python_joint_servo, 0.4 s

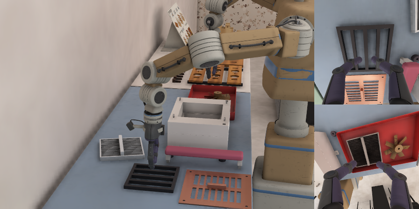R joints 111 41 -117 114 -71 8 -99, 360 -288 955, 0 0 -100, -17 -99 0, 48, tips 0 -33 146, 0 32 146. L joints 94 40 -125 75 -58 11 -138, 436 396 842, 0 0 -100, 9 -100 0, 22, tips 0 20 146, 0 -19 146. Torso joints 536. Base. Camera 46 1787 1576, 25 -91 -35, -97 -26 0
right.servo_j([1.937, 0.714, -2.041, 1.995, -1.247, 0.144, -1.730])
right.gripper.move(0.048)
right.move_thumb(0.000, -0.033, 0.146)
right.move_index(0.000, 0.032, 0.146)
left.servo_j([1.636, 0.698, -2.184, 1.300, -1.013, 0.188, -2.406])
left.gripper.move(0.022)
left.move_thumb(0.000, 0.020, 0.146)
left.move_index(0.000, -0.019, 0.146)
torso.move(0.536)
base.move(0.000, 0.000, 0.000)

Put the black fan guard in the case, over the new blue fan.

right.servo_j([1.944, 0.716, -2.039, 1.998, -1.252, 0.150, -1.728])
right.gripper.move(0.049)
right.move_thumb(0.000, -0.034, 0.146)
right.move_index(0.000, 0.033, 0.146)
left.servo_j([1.591, 0.691, -2.180, 1.268, -0.981, 0.173, -2.420])
left.move_thumb(0.000, 0.019, 0.146)
torso.move(0.534)
